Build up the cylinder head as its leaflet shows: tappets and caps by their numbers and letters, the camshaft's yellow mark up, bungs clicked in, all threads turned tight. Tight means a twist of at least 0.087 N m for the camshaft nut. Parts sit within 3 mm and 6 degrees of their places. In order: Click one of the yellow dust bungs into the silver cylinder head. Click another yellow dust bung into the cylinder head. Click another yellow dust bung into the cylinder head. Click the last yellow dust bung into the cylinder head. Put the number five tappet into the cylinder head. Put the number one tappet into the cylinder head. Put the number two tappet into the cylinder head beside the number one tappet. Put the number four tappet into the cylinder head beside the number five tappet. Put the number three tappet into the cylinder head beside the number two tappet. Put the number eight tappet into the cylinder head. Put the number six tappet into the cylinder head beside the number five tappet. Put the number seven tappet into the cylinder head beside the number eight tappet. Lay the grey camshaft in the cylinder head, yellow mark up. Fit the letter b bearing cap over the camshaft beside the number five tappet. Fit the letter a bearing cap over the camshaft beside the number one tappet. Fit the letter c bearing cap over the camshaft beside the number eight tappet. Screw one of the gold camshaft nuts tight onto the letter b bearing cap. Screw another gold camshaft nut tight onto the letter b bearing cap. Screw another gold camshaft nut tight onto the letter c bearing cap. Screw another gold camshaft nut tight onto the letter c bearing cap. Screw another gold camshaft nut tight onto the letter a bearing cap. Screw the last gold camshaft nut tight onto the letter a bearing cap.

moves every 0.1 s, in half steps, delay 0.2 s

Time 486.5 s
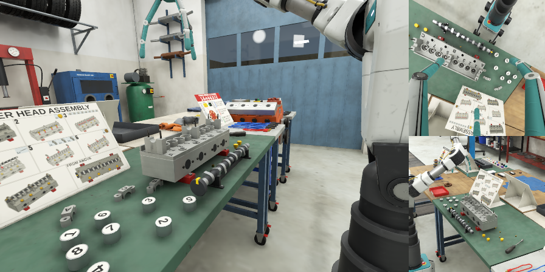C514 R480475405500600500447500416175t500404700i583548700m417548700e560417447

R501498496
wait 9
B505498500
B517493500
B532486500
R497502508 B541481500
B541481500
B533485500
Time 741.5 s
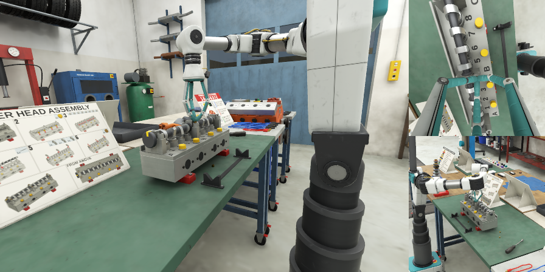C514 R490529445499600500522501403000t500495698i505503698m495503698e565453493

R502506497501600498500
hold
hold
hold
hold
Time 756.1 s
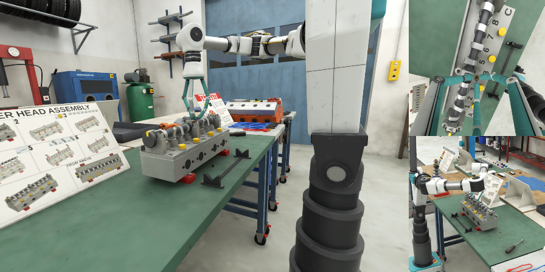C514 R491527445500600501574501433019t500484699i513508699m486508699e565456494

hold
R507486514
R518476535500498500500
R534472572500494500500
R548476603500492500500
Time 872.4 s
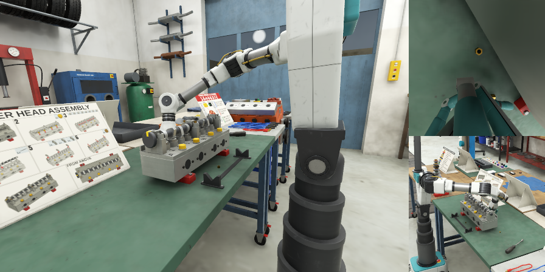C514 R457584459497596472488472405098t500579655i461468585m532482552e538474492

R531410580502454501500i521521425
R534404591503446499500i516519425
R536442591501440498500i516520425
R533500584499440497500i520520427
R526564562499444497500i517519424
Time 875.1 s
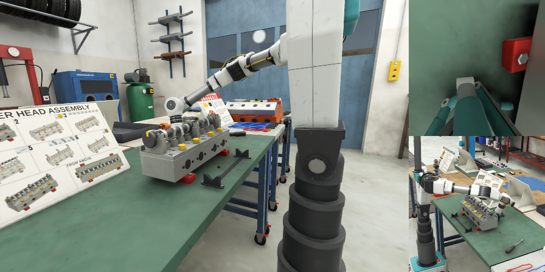C514 R470590480510596474534472410098t500579655i462468585m532482552e542478494

R497496493500546500500i516519425
R496498495500546500500i516520425
R494498494500544500500i520520427
R496492495500536500500i517519424
R502484494500522500500i520520427
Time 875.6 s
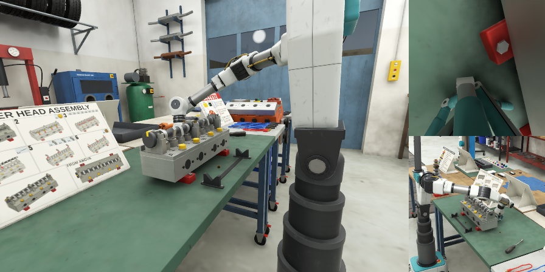C514 R469590479501596472502472404098t500579655i461468585m532482552e547477497

R505474496500510500500i522521425
R504468498
R501472498i519521426
Ri519520427
R501492496500500500500
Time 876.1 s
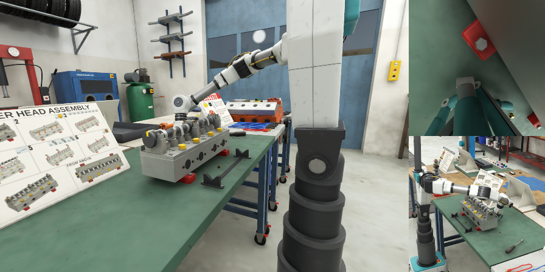C514 R468586478496596472486472405098t500579655i462468585m532482552e551475498

Ri520521425
Ri519519426
Ri521521425
Ri516519425
Ri516520425
Ri520520427
Ri517519424
Ri520520427
Ri522521425
hold
Ri519521426
R499484494502498501500i519520427
R497462491503496502500
R491426485508490503500i520521425e496448499
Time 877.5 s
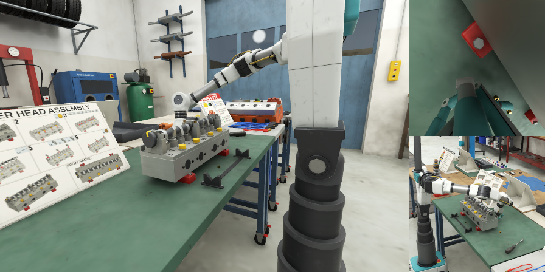C514 R468584478496596472486472405098t500579655i462468585m532482552e551474498

R485394478515482503500i519519426e495428497
R483370472519474503500i521521425e487414491
R480360468522470503500i516519425e481410485
R480356468523466501500i516520425
R480356468524466499500i520520427
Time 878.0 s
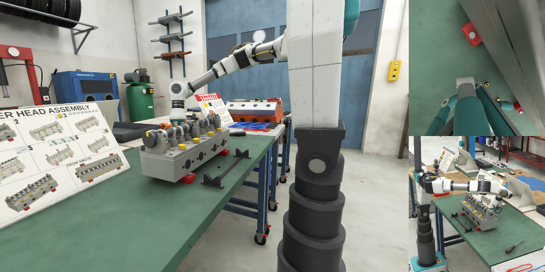C514 R466569476496598479495479402098t500579655i461468585m532482552e551462498

R480358468523466498500i517519424
R481364471521470497500i520520427
R483384475516478498500i522521425
R489412481511486498500
R494448487i519521426
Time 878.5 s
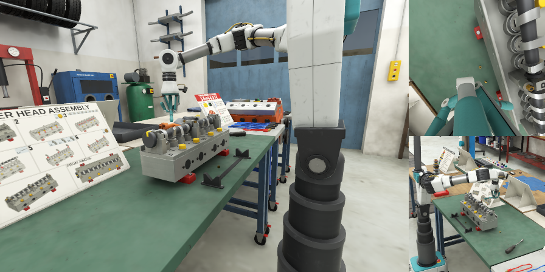C514 R462539471499600495519495402098t500579655i461468585m532482552e547443493

R497474493503496499500i519520427
hold
Ri520521425
Ri519519426
Rt500435542i517520429m484518456
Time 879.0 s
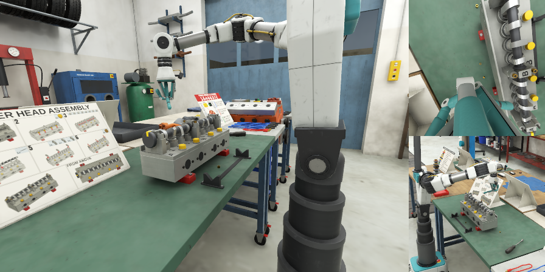C514 R460528469500600500526500403098t500579655i462468585m532482552e545437490

Rt500421548i508513439m495510464
Rt500393553i483494476m523488499
Rt500353549i485490555m524486576
Rt500335538i546525615m468517641
Rt500335529i632584603m372579638
Rt500345516m362598585
Ri579558501m411573509
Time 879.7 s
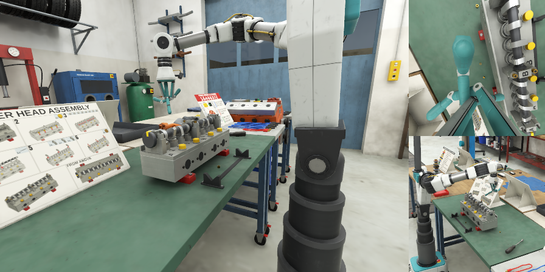C514 R460528469500600500526500403118t500557683i453455648m554449619e545437490

Rt500479492i525520492m470524489
Rt500495498i508509497m493507496
Rt500499499i503505498m495505496
Rm495502496
Rt500502500i500501498m498500497
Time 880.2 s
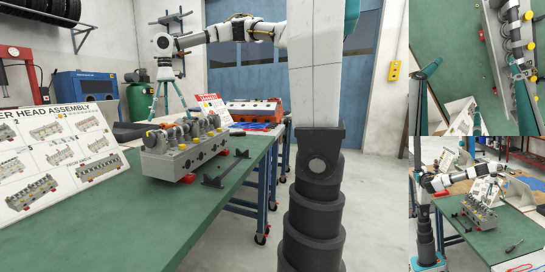C514 R460528469500600500526500403175t500400698i585545704m418549704e545437490

Rt500502501i500501498m497501496
Rm498501496
hold
Ri500501499m499500499
Rt500502500i499500499m501499500
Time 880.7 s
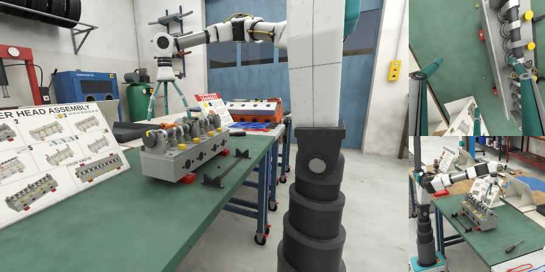C514 R460528469500600500526500403175t500402699i584547702m417549701e545437490

Rt500507500i494498499m506496500
Rt500513500i490495498m511493499
Rt500512500i492496499
Rt500512500i492496499m508495499
Rt500512500i490495500m509494500
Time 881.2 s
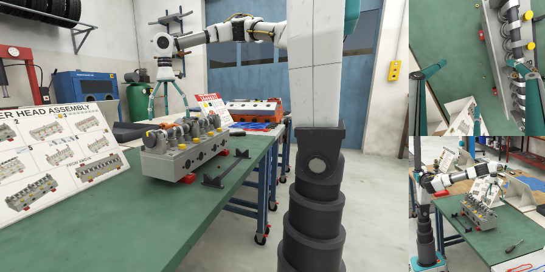C514 R460528469500600500526500403160t500413699i575543700m425543700e545437490

Rt500512500i490494500m511493500
Rt500512500i490494500m511494500
Rt500512500i490494500m511494500
Rt500512500i490494500m511494500
Rt500512500i490494500m511494500
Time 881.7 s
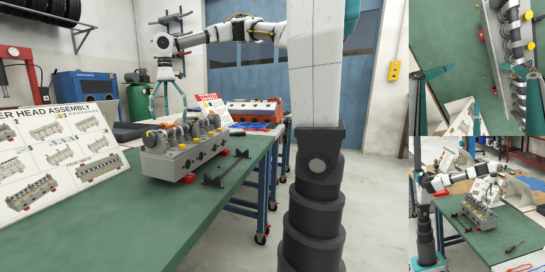C514 R460528469500600500526500403124t500433699i561535700m440534699e545437490

Rt500512500i490494500m511494500
Rt500512500i490494500m511494500
Rt500512500i490494500m511494500
Rt500512500i490494500m510494500
Rt500512500i489494500m510494500
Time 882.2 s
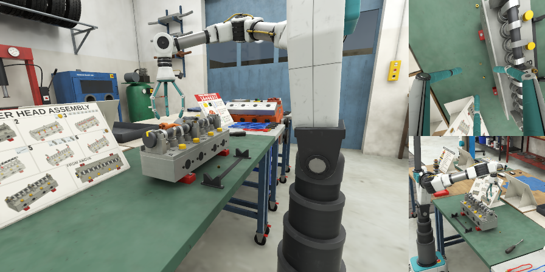C514 R460528469500600500526500403085t500453699i544525700m458525699e545437490

Rt500512500i489494500m510494500
Rt500512500i489494500m510494500
Rt500512500i489494500m510494500
Rt500512500i489494500m510494500
Rt500505500i489494500m510494500
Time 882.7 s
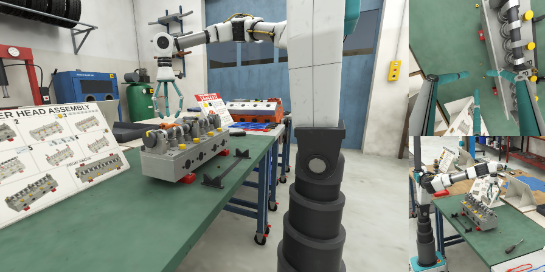C514 R460528469500600500526500403047t500473700i528516700m474515699e545437490

Rt500505500i495497500m504498500
Ri495497500m504498500
Rt500506498i494497498m505497498
Rt500501500i499500500m500499500
Rt500499500i500500501m500500501
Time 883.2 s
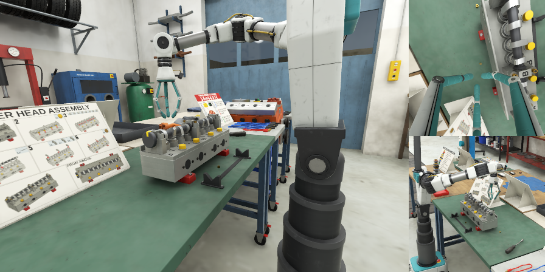C514 R460528469500600500526500403022t500484699i516509700m484509699e545437490

Rt500498501i501500501
Rm501500500
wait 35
R512494508500496500500
R527492525500492500500
R553488554500480500500
R576486581500468500500e589506539
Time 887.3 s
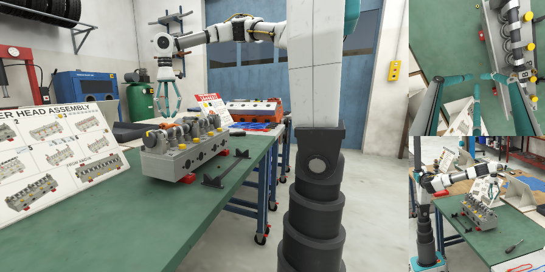C514 R461528470500600500527500404020t500484699i514508700m486508699e545437490

R595482600499454502500e610510543
R604480608499444502500
R607480611499436502500
R607484611500430500500
R607496611500426500500
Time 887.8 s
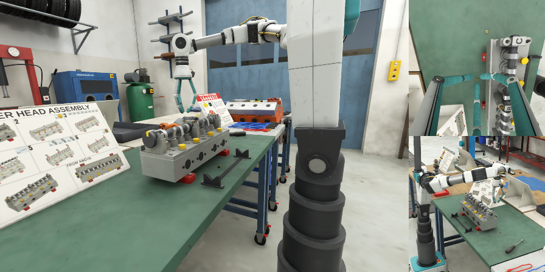C514 R478525489498600499553500416020t500484699i514508700m486508699e564438498

R605514609500424500500e603540517
R597546597502424501500
R584580579501426503500
R561614549501430503500
R539636525501434503500
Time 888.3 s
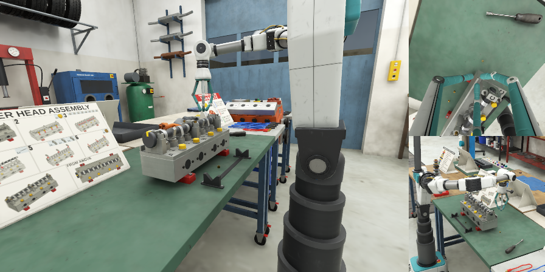C514 R500528512498600497590501456020t500484699i514508700m486508699e588446503

R516644501502442501500
R503642485502452501500
R494618480502466501500
R493588478501480503500
R495550485501490503500
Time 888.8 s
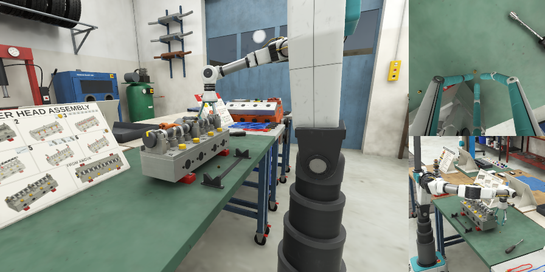C514 R506557516498600496600502498020t500484699i514508700m486508699e593458505

hold
R499504494
hold
hold
hold
hold
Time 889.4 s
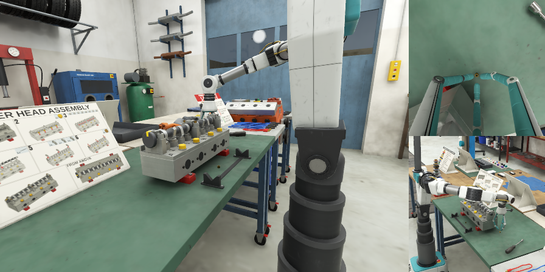C514 R505567514498600496600503505020t500484699i514508700m486508699e590462505

hold
R499512497
R499528497
R499538497
R501536498
R501522498
hold
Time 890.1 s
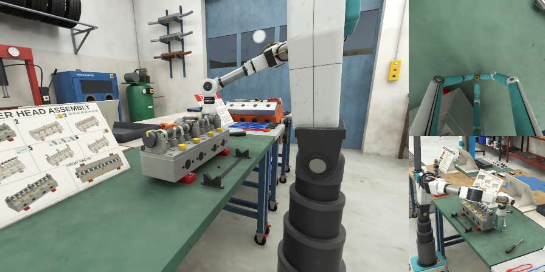C514 R505572514498600496600502505020t500484699i514508700m486508699e589464505

hold
R501498496
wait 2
Ri501500500
Rt500505500i496498500m504498500
R501500498
Rt500505500i496498500m504498500
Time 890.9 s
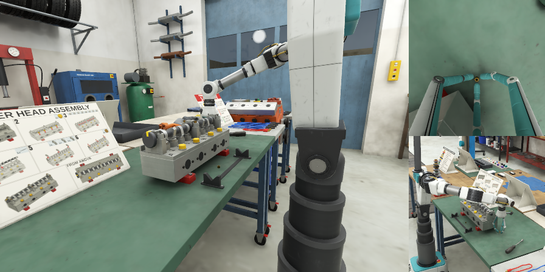C514 R505574514498600496600503505019t500484699i514508699m486508699e588465506

Rt500505500i496498500m504498500
Rt500505500i496498500m503498500
Rt500505500i496498500m504497500
Rt500503498i496498498m504497498
R501500496t500506497i491495496m509494496
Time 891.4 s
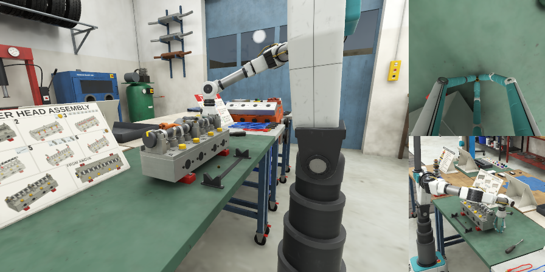C514 R505574514497600496600503505008t500491700i510506700m491506700e588465506

Rt500509496i488493495m512492494
Rm511493495
hold
hold
R505476503
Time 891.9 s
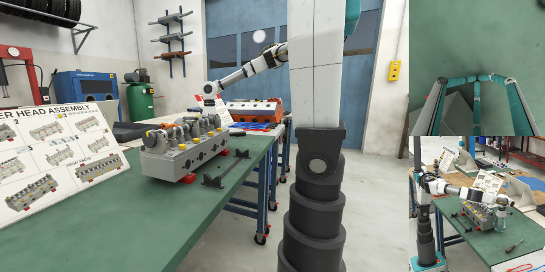C514 R505574514498600496600503505005t500492699i509505699m492505699e588465506

R508450510500496500500
R511418519500474500500
R515402522501450498500
R516398520501426498500
R516406515501414498500
R513416509503406499500
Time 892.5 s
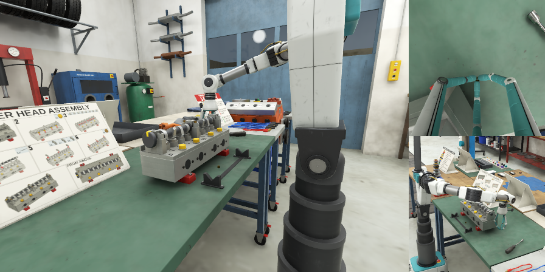C514 R507563516498600496598503517005t500492699i509505699m492505699e592462505

R512422503503404499500e513480494
R512426496503404499500e512478496
R514430490501404498500e514482497
R512434482500406500500e517486497
R511438476500406500500e517488497
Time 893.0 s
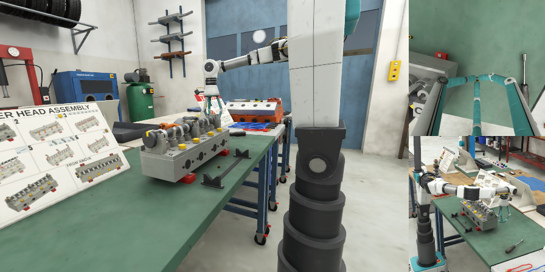C514 R510545519500600497566502575005t500492699i509505699m492505699e596457505

R512442467502406501500e517490497
R511448457502404501500e517492497
R511456447502404501500m511494496
R511462440500404500500
R510466433500404500500
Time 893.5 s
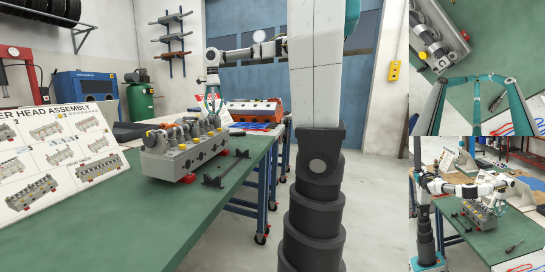C514 R512533514501600499502501600005t500492699i509505699m492505699e600455504

R510466430500406500500
R510464426499408502500
R512462424499414502500e512490496
R510466430500430500500
R508472443500450500500
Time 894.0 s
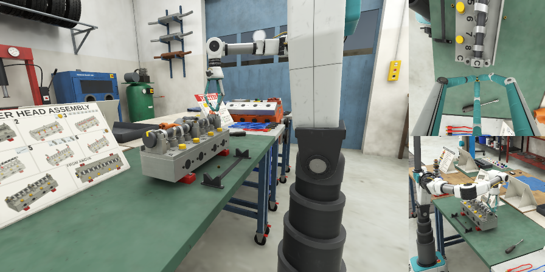C514 R514526501500600500436500577005t500492699i509505699m492505699e603454503

R505484463498472499500
hold
R502496494498496499500
hold
hold
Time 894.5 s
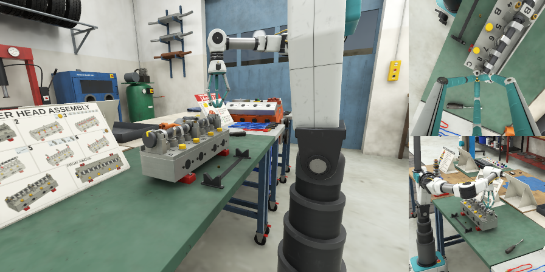C514 R516521490500600500413500549005t500492699i509505699m492505699e604452503

hold
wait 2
R501512496502500501500
R502526494
R502534494
R501530496
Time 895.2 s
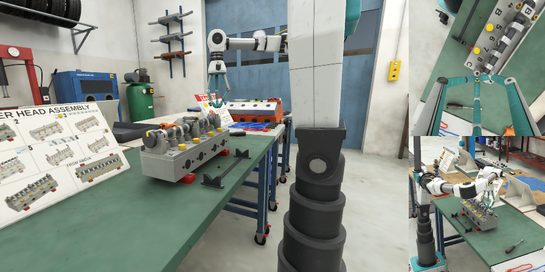C514 R516522490500600500413500549005t500492699i509505699m492505699e604452503

R499518497
hold
Rt500508497m512494495
hold
hold
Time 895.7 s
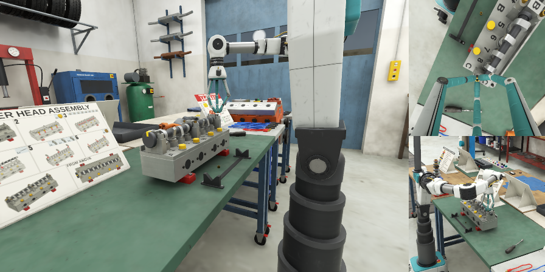C514 R516527490500600500413500549005t500492699i509505699m492505699e604454503

R501500496
R501504496
R501508496
R501512498
R501512498
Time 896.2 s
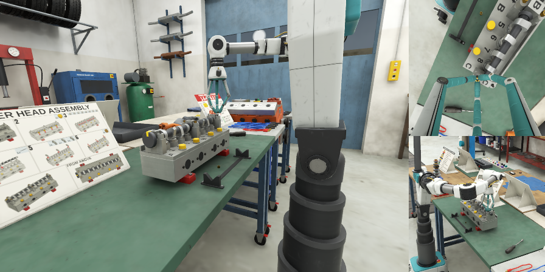C514 R516528490500600500413500549005t500492699i509505699m493506699e604454503

R501512498
R501510496
Rt500507498m511492495
R499496497
hold
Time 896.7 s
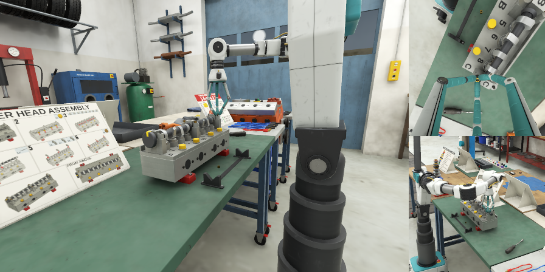C514 R516530490500600500413499549005t500492699i509505699m493506699e604455503

hold
hold
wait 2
R501498496500546500500t500510496i486493494m514492494
R501498496500590500500t500516494i478489490m521488490
R499496497500624500500t500517493i477488489m522486489
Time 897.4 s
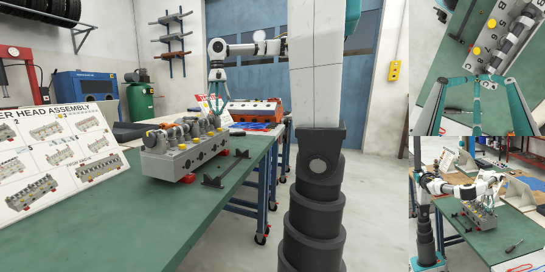C514 R516530490500600500413500550005t500492699i509505699m492505699e604455503

R499494497500634500500i476489489e506496499
R499494497502636501500i474493489m521483489
R498494499502638501500i473497489m519482489
R498494499502638501500i472498489m518481489
R500496500500638500500e506496499
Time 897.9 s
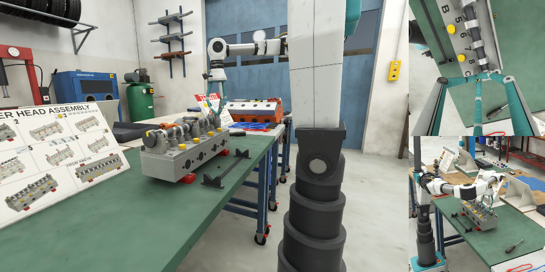C514 R516530490500600500485500599005t500493698i510499698m495507698e603454503

R501502498500636500500t500513495i479493491m518487491
R503502499500636500500
R504502498500638500500i479491491
R503502499498638499500e503502499
R504502498498638499500m519488490
